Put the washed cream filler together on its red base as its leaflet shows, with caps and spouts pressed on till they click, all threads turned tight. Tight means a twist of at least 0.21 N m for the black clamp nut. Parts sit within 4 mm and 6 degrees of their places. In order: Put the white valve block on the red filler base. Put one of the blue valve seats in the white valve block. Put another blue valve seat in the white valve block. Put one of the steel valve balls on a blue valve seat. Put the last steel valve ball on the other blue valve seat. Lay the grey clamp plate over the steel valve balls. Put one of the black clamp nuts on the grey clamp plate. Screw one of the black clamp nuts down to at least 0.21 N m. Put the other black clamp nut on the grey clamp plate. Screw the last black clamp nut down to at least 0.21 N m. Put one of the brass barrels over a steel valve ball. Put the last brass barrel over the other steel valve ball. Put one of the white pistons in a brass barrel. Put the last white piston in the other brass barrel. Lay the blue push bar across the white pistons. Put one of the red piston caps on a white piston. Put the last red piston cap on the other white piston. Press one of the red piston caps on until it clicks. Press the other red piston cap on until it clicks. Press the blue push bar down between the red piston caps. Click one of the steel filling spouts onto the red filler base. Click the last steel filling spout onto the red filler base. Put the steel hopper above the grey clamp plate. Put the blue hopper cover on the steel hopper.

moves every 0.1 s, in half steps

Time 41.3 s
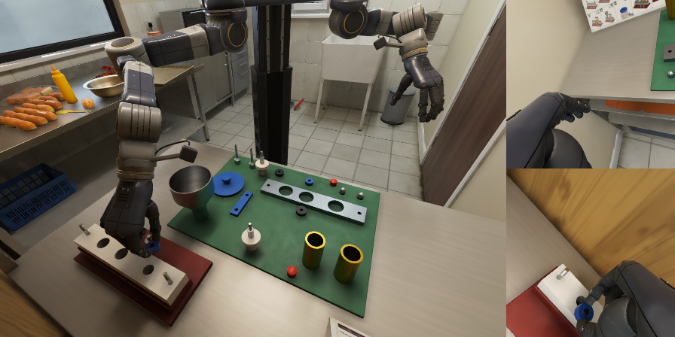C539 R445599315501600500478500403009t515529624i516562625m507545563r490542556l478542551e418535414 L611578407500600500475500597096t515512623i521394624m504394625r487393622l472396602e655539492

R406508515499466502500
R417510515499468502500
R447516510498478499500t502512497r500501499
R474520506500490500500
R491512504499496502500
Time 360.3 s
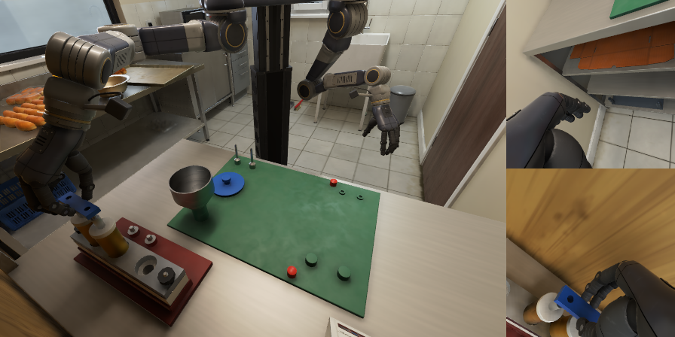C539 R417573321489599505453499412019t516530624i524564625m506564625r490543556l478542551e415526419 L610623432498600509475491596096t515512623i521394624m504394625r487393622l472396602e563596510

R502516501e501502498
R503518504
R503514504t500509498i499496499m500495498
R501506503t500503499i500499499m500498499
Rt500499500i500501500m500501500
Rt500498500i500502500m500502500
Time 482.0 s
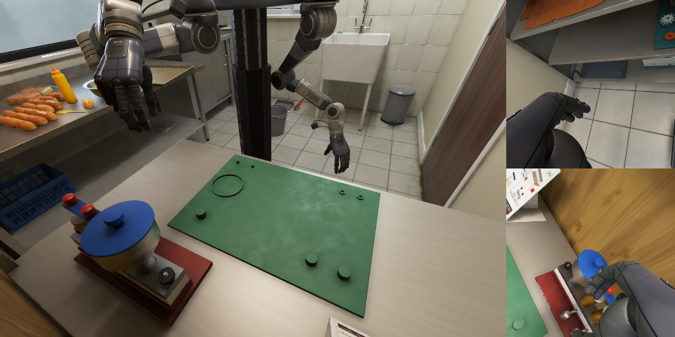C539 R446549353500600499504499400049t515514624i524579625m506579625r490540566l478539560e392531428 L585668463495598520476479595096t515512623i521394624m504394625r487393622l472396602e534589531

done
